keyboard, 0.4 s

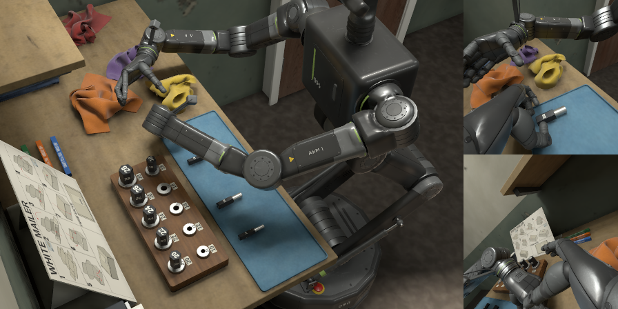R -218 1081 1140, 42 23 -88, -88 -14 -45, 96, tips 15 -12 123, 21 106 124, 4 106 125, -13 107 122, -28 104 102. L -130 1194 1107, 32 93 18, 49 0 -87, 22, tips 17 -21 107, 16 -73 108, 7 -43 74, -10 -40 66, -21 -40 59. Base. Camera 1227, 2 76 65, 100 -3 0

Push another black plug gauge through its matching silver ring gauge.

L> d1 f18 s1 q1 x4 thumb 0 -4 -1 index 0 2 0 ring 0 0 -1
